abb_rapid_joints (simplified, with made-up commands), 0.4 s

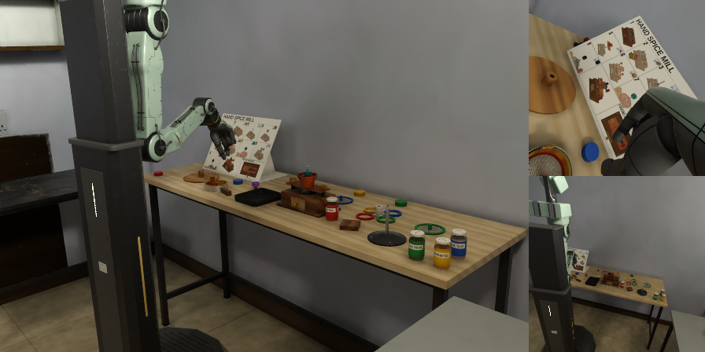R joints -12 -12 125 0 -70 -18, 496 94 966, 16 -16 -97, 90 44 8, 16, tips 19 32 149, 20 81 150, 8 52 89, -13 48 80. Torso joints 775. Base. Camera -937 -1375 1391, 73 64 -25, 65 -76 -3
MoveAbsJ [-12.0,-11.7,125.0,-0.3,-70.2,-17.8], v10, fine, tool0;
g_MoveTo 16.0;
Set_thumb [19.3,31.5,148.8];
Set_index [20.0,81.3,150.3];
Set_middle [7.5,51.9,89.2];
Set_ring [-13.4,48.4,79.8];
Set_torso [775.4];
Set_base [0.0,0.0,0.0];

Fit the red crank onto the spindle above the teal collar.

MoveAbsJ [-26.0,-6.6,117.5,-4.9,-67.8,-14.9], v300, fine, tool0;
g_MoveTo 16.6;
Set_thumb [19.4,31.0,148.8];
Set_index [19.7,81.4,150.3];
Set_middle [7.4,52.1,89.6];
Set_ring [-13.4,48.4,79.9];
